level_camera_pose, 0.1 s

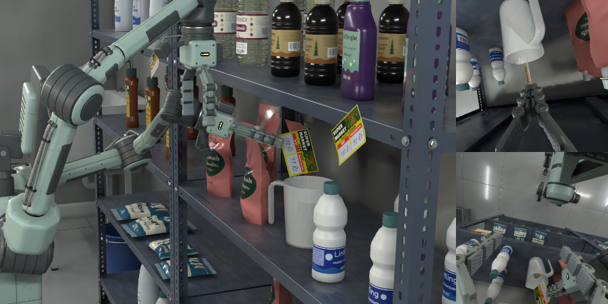R -58 279 1501, 0 100 0, -36 0 93, 116. L 111 363 1702, 94 33 6, -6 0 100, 0. Camera 987, 0 22 97, 100 -1 0
R485570625500600500464500593116 L528591676594533506494500600000

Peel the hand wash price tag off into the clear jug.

L534596676589546506493499600000
